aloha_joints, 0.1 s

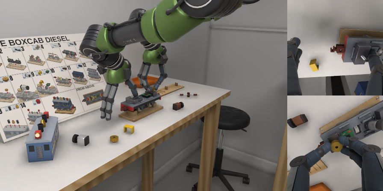R joints -25 29 48 -25 -105 -42, 550 -50 88, 3 4 -100, 41 91 5, 14, tips 0 -15 144, 12 15 146, -12 17 146. L joints -2 19 57 49 -79 79, 558 107 56, 1 -14 -99, -3 -99 14, 126, tips 0 75 146, 12 -75 147, -12 -74 146. Torso joints 843. Base. Camera 26 689 351, 58 -76 -31, -79 -61 2
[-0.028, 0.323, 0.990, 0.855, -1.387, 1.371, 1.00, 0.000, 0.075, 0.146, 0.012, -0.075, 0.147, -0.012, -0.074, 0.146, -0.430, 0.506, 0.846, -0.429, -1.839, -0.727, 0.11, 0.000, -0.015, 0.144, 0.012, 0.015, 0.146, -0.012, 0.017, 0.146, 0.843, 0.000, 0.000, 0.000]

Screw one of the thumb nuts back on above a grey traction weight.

[-0.040, 0.324, 0.980, 0.822, -1.368, 1.384, 0.93, 0.000, 0.062, 0.150, 0.012, -0.074, 0.147, -0.012, -0.074, 0.146, -0.376, 0.588, 0.708, -0.132, -1.937, -0.201, 0.00, 0.000, -0.002, 0.138, 0.012, 0.006, 0.142, -0.012, 0.005, 0.142, 0.843, 0.000, 0.000, 0.000]
